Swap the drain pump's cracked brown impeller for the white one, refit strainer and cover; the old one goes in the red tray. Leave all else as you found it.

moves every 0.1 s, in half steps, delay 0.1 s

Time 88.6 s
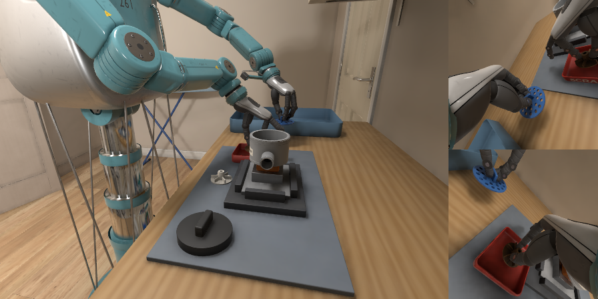C521 R523562423500600500598500478050t518524625i517551625m505627621e456502369 L549549455508599491438512577000t516461624i522446625m504446625e495468529

R500518500500500500500e508494503
R500512500e507496501 Lt501481493i499512495
hold
hold
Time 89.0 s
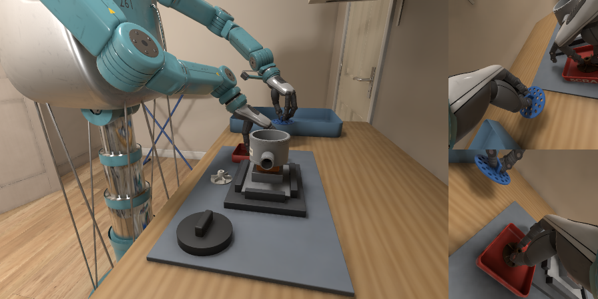C521 R523566423500600500597500478050t518524625i517551625m505627621e457501369 L549549455508599491437512577000t516461624i522446625m504446625e495468529

hold
Rt499494500i501500500
Ri501500500
Rt499494500i499500500
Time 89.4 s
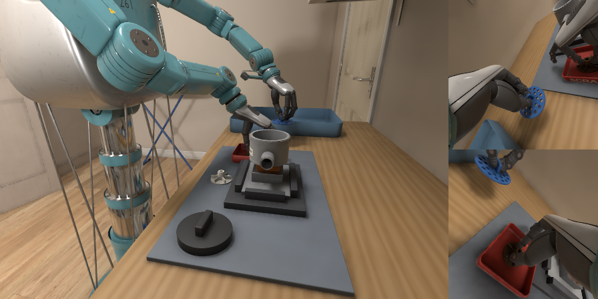C521 R523566423500600500597500478050t518523625i517551625m505627621e457501369 L549549455508599491438512577001t515462624i522446625m504446625e495468529

Rt500496500i499500500
Rt500498500
hold
Rt500501500
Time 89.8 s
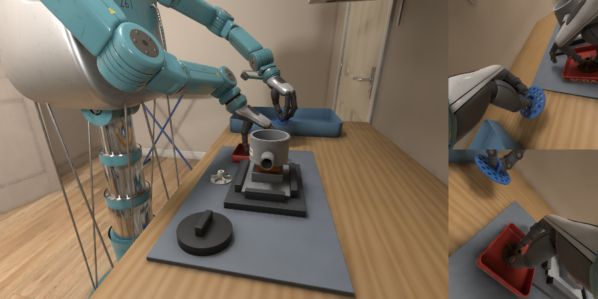C521 R523566423500600500597500478056t517517625i517550625m505627621e457501369 L549549455508599491437512577001t515462624i522446625m504446625e495468529

hold
Ri500501500
hold
hold
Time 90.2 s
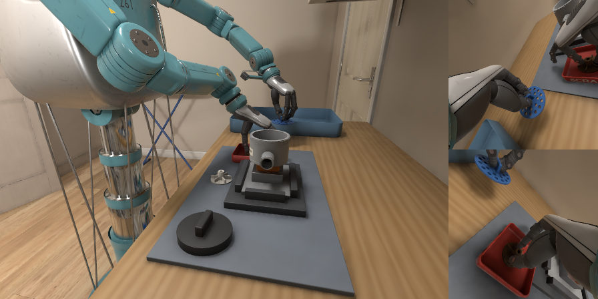C521 R523566423500600500597500478055t517518625i517550625m505627621e457501369 L549549455508599491437512577001t515462624i522446625m504446625e495468529

R500490500
R500478500
R502464499t500498500
R502454499500498500500t499497500
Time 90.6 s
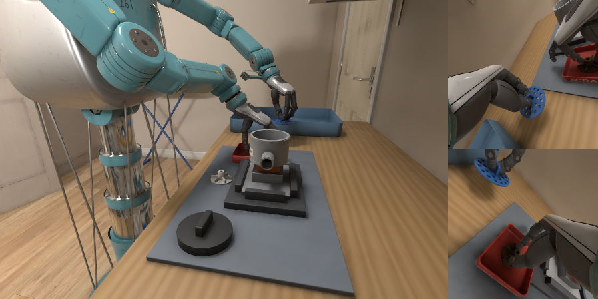C521 R523564423500600500597500478056t517518625i517551625m505627621e458501369 L549549455508599491438512577001t515462624i522446625m504446625e495468529

R502436499500480500500t499496499
R500420500500460500500
R497408497500446500500e528462430
R491402491500440500500t500499500
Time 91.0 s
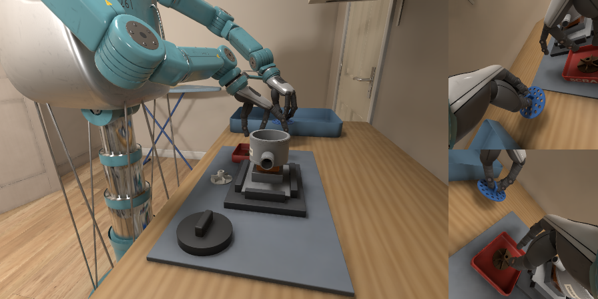C521 R523551423500600500600500492059t516514625i517551625m505627621e460498362 L549549455508599491438512577001t515462624i522446625m504446625e495468529

R477410473499438503500
R459426453499438503500
R445454435501438502500
R435480424501438502500
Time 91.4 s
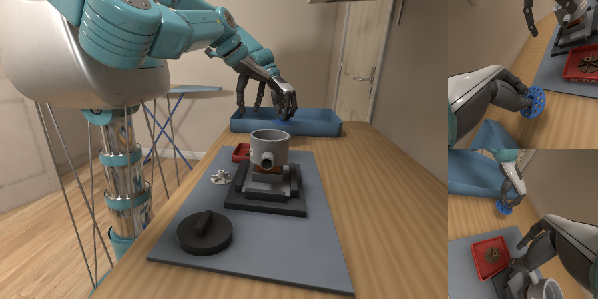C521 R519532417500600499593500536060t516513625i517551625m505627621e463489343 L549549455508599491438512577001t515462624i522446625m504446625e495468529

R433498418501436502500
R431510419501436502500e446446399
R439532427501438502500
R448556438501438502500
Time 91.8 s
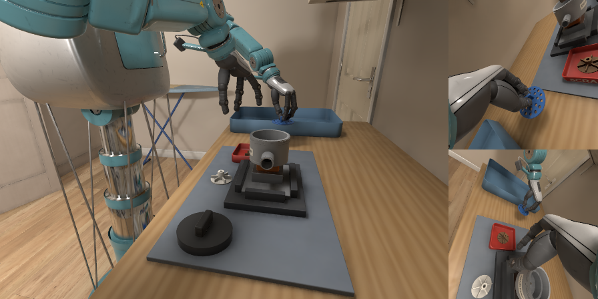C521 R505530401500600499568500574060t516513625i517551625m505627621e452480320 L549549455508599491438512577001t515462624i522446625m504446625e495468529

R467582460501438502500
R485596481501438502500
R497588493501438502500
R499570498500440500500
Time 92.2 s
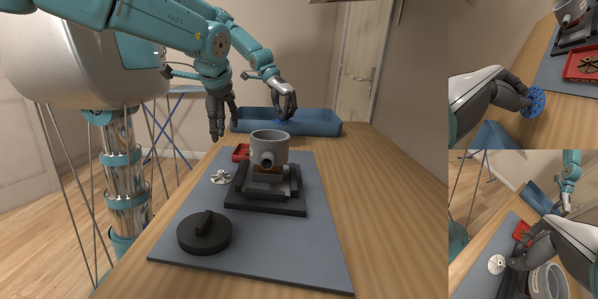C521 R497546392500600500528500596060t516513625i517551625m505627621e449477316 L549549455508599491438512577001t515462624i522446625m504446625e495468530

R498550501500458500500
R498536501500480500500
R500518500
hold
